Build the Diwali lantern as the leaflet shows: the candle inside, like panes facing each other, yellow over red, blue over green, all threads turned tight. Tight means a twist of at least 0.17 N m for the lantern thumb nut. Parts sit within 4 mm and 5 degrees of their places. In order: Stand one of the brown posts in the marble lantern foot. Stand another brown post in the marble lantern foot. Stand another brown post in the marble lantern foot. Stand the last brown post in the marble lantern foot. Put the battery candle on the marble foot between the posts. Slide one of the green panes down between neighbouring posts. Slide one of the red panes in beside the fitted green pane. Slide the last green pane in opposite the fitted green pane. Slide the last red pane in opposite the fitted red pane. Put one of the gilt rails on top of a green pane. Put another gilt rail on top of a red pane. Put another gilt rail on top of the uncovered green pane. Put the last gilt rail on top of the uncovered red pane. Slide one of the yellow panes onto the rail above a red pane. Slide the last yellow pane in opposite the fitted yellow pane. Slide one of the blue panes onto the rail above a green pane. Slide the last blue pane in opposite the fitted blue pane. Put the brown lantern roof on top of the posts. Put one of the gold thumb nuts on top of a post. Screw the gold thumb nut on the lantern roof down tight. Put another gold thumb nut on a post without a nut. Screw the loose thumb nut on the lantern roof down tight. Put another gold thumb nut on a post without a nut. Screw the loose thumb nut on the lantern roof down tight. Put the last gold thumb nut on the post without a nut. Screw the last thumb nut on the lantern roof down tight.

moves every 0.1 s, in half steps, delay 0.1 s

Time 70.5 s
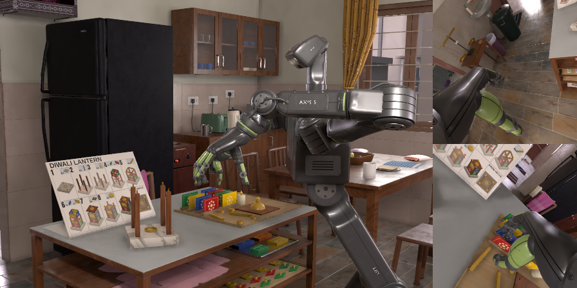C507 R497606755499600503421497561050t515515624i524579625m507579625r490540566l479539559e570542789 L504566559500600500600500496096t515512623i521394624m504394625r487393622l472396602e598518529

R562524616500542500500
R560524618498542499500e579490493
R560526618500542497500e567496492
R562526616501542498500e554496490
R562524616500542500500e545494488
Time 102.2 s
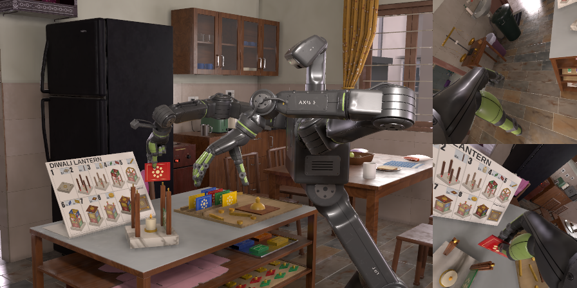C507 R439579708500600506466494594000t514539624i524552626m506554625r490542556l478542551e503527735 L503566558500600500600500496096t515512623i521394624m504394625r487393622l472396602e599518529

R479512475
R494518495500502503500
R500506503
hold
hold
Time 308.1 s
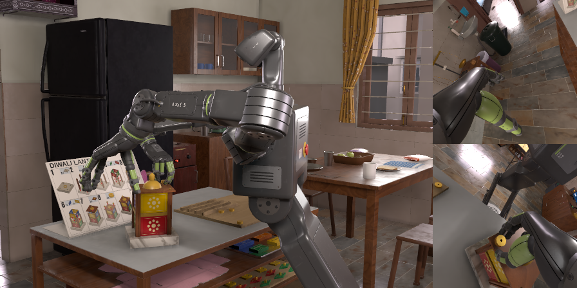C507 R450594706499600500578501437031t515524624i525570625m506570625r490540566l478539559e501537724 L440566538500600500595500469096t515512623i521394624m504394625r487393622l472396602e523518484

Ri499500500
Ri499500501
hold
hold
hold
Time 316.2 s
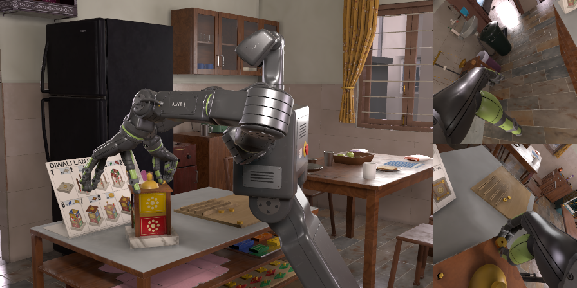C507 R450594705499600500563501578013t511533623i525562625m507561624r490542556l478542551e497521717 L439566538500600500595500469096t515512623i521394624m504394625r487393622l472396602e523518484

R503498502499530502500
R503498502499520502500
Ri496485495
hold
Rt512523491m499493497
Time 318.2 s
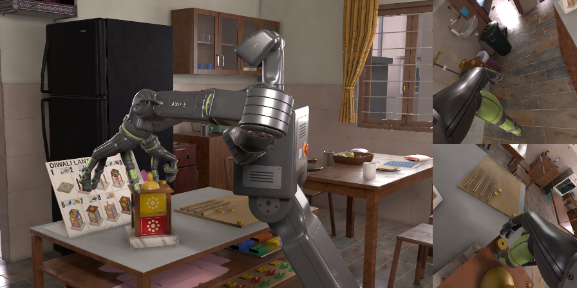C507 R450594706499600500573501568030t515526624i523570625m506571625r490541565l479539559e496523717 L439566538500600500595500469096t515512623i521394624m504394625r487393622l472396602e523518484

R502500501500400500500t499497500i501499500m500499500r500500501l500500501
R504498501500386500500
R504498501500396500500t499494501e553480539
R504498501500438500500t500498501
R503498500500478500500
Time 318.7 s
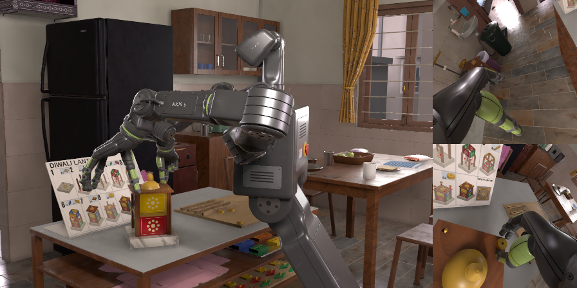C507 R450594706499600500494500600030t515524624i524569625m506570625r490541566l478539560e506517724 L440566538500600500595500469096t515512623i521394624m504394625r487393622l472396602e523518484

hold
hold
hold
hold
R502500504
hold
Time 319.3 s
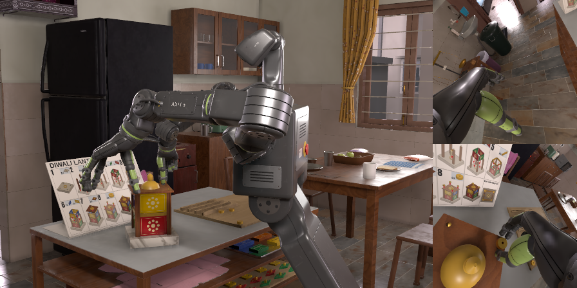C507 R450594705499600500490500599030t515524625i524569625m506570625r490541566l478539560e508517725 L439566538500600500595500469096t515512623i521394624m504394625r487393622l472396602e523518484

R503500502
hold
Rt500501499
Rt500503499i500499500m500499500
Rt500506500i500490500m500490500
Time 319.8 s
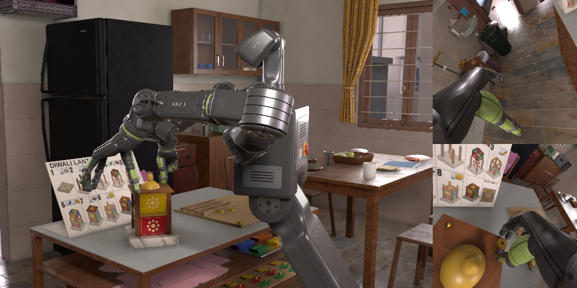C507 R450594706499600500490500600030t515524624i524569625m506570625r490541566l478539560e508517725 L439566538500600500595500469096t515512623i521394624m504394625r487393622l472396602e523518484

Rt500503500i500497500m500498500
Rt501508499i499497499m500497499r500500499l501500498
Rt502520495i498493498m500493497r500500497l501500497
Rt503529490i498487496m499487495
Ri498485495r500500497l501500497
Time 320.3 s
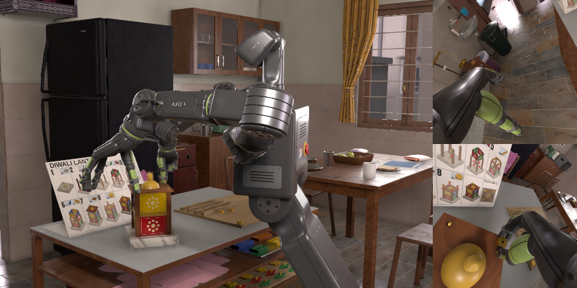C507 R450594706499600500490500600017t515532624i523564625m506563624r490541564l479539558e508517725 L439566538500600500595500469096t515512623i521394624m504394625r487393622l472396602e523518484

R502500501500514500500i498484494m499488495r500500497
R502498501500536500500t502517494i498488496m500493497l501501497
R502498501500546500500r500500497
R500498500500546500500i498490497l500500498
R502498501500542500500t507521493i498490497m500491497r500501497l500500498e478504482
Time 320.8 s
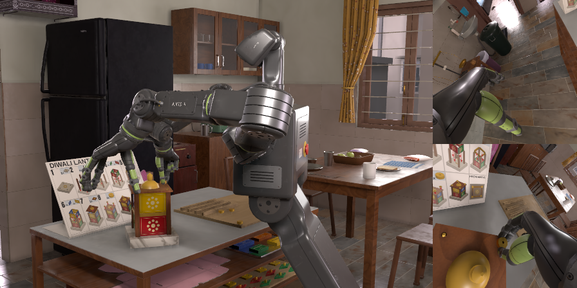C507 R450594706499600500516500599016t511531624i523562625m506563624r490540560l479540554e504518723 L439566538500600500595500469096t515512623i521394624m504394625r487393622l472396602e523518484

R503498502499540502500t509524491i498489496m500489495l500500498
R503498502500536500500t510527490i498488496m499487495r500501498l500501498
R503498502500534500500r500501498
R502498501500528500500m499486494l500501499
R504500501500518500500r500501499l500501499
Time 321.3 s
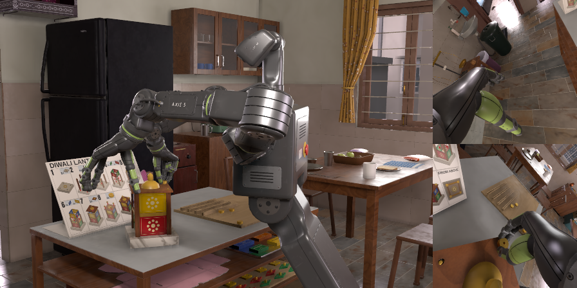C507 R450594706499600500548501588015t513532624i523560624m505564625r490542557l479540552e500520719 L439566538500600500595500469096t515512623i521394624m504394625r487393622l472396602e523518484

R504498501500512500500
R504498501500510500500
R503500500500512500500
R503498500500512500500
R504498501499512502500
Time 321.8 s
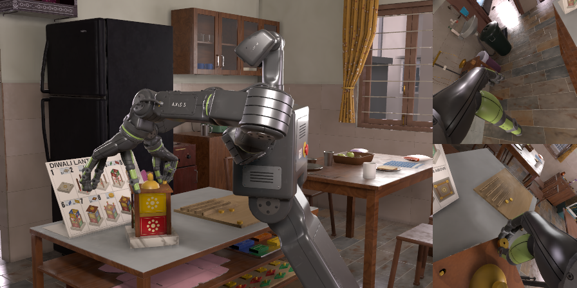C507 R450594706499600500558500581015t512532624i523559624m506565625r490542556l478541551e498521718 L439566538500600500595500469096t515512623i521394624m504394625r487393622l472396602e523518484

R503500500499510502500t510526489i498491497m499484493r499501499
R503498500500510500500
R503498500500512500500
R504498501500512500500
R504498501500512500500
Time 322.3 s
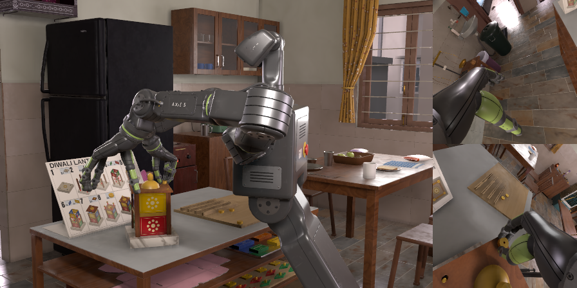C507 R450594706499600500566501576014t513533623i524560625m505564625r489543556l478541551e497522718 L439566538500600500595500469096t515512623i521394624m504394625r487393622l472396602e523518484

R504498501500518500500
R503498502500526500500e493500493
R502498501500522500500t511525490i498489496
R503498500499512502500
hold
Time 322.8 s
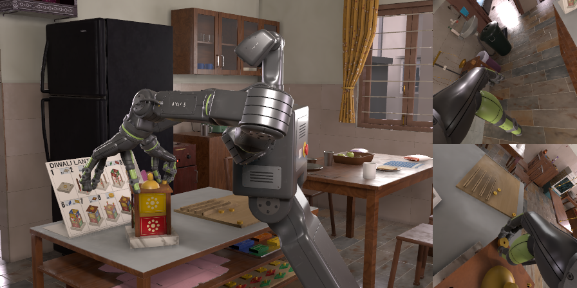C507 R450594706500600500577500564014t513533623i524560625m505564625r489543556l478541551e496523716 L439566538500600500595500469096t515512623i521394624m504394625r487393622l472396602e523518484

hold
Rt510524490i497490496m500485493
Rt505512496i498495498m500493497
Rt500499500i500501500m500501500
R502496501t500498500i500502500m500502500
Rt500496500i500504500m500504500e499488494
R503496500t501491500i500509500m500508500r500498502l500499501
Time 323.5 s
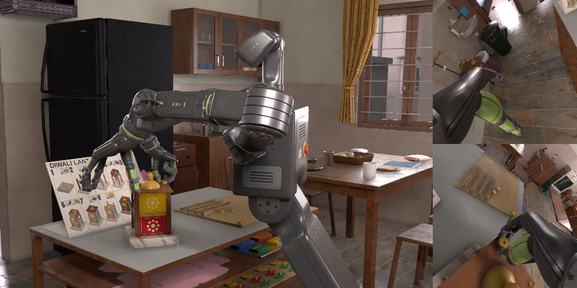C507 R450594706499600499577501563018t513531624i525562625m505566625r489543556l478541551e496523717 L439566538500600500595500469096t515512623i521394624m504394625r487393622l472396602e523518484

Rt502491500i500510500r500499504l500499503
Rt502494501i499508501m501502500r501497505l501498506
R502498504i499502501r500499506l500500504
Rr500500504l500500502
Rr500500504l500500502
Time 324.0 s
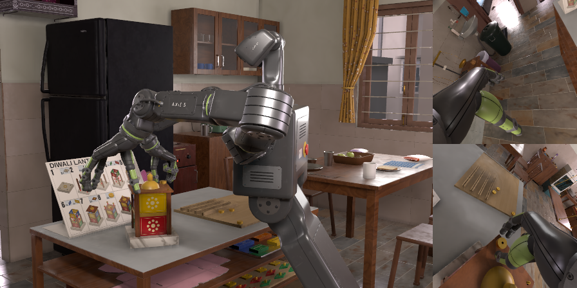C507 R450594705499600499577501563036t515522624i524573626m506572625r490540561l478540556e496521716 L439566538500600500595500469096t515512623i521394624m504394625r487393622l472396602e523518484

R502486501i500501500m500501500r500500502
R503466500r500500502
R509444504500496500500r500500502l501500502e514454495
R521424508500490500500e527440500
R543446516500474500500t500499500r500500501e547456524
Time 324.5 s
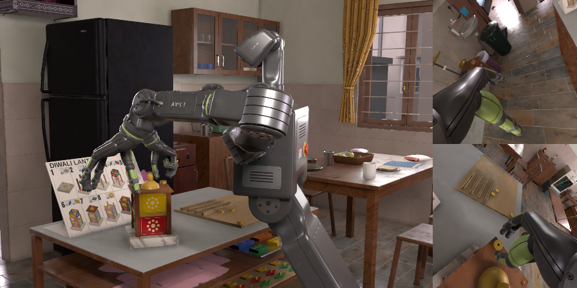C507 R450587706499600499577501564036t515522625i524573626m506572625r490540565l478540558e498517716 L439566538500600500595500469096t515512623i521394624m504394625r487393622l472396602e523518484

R573506528500454500500e568484552
R592550540500440500500e582508567
R597564540500436500500e590530570
R596564538500436500500
R596564535498436499500e612558564
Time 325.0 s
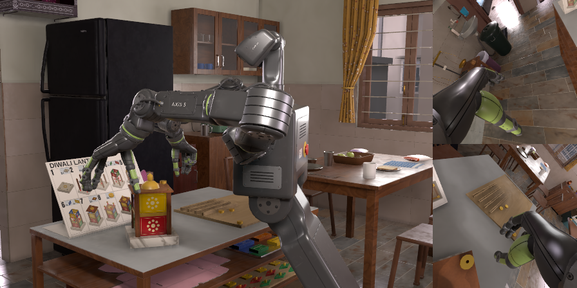C507 R469590714498600500543501590037t515521625i524573626m506573625r490540566l479540559e517514729 L440566538500600500595500469096t515512623i521394624m504394625r487393622l472396602e523518484

R595562532498436499500e637590562
R596564535500438500500e661608547
R595560536502440501500e682598521
R587556533502442501500
R584558531500444503500e698568458
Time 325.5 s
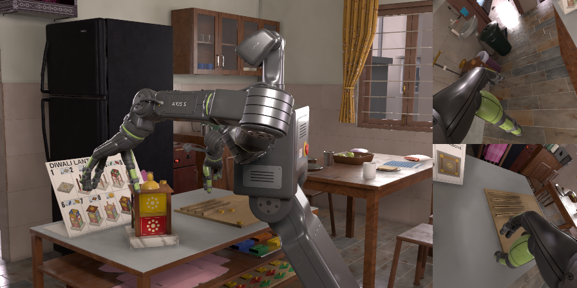C507 R494607724499600499485501599037t515521625i524573626m506573625r490540566l479540559e557536743 L440566538500600500595500469096t515512623i521394624m504394625r487393622l472396602e523518484

R589558534500442503500e695530429
R592560540502440501500
R592562540503440500500
R577558533502450501500
R545552520502470501500
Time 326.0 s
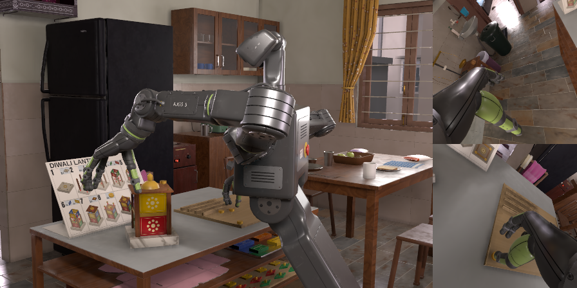C507 R518624733499600500435500576037t515521625i524573626m506573625r490540566l479540559e603542725 L440566538500600500595500469096t515512623i521394624m504394625r487393622l472396602e523518484

R517540510500486500500
R502522504
hold
hold
hold
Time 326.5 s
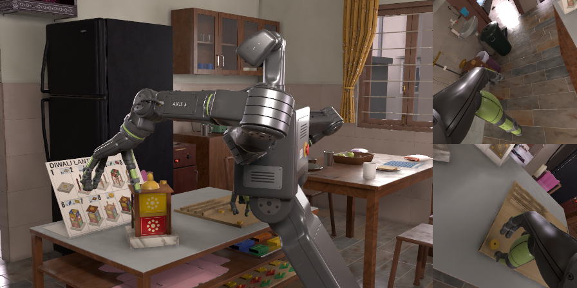C507 R525632735499600500424499565037t515521625i524573626m506573625r490540566l479540559e606540722 L440566538500600500595500469096t515512623i521394624m504394625r487393622l472396602e522518483

hold
R496500502
R493500503
R494498501
hold
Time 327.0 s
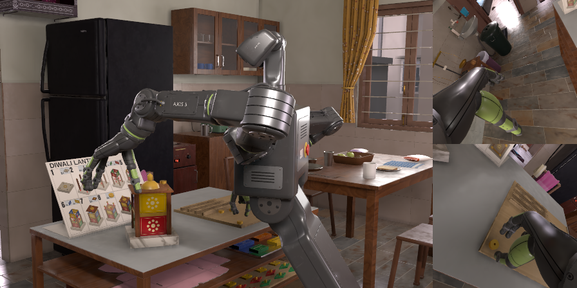C507 R524632735499600500425499566037t515521625i524573626m506573625r490540566l479540559e606540723 L440566538500600500595500469096t515512623i521394624m504394625r487393622l472396602e523518484

hold
hold
R498512499
R496522499
R496528499e481508516
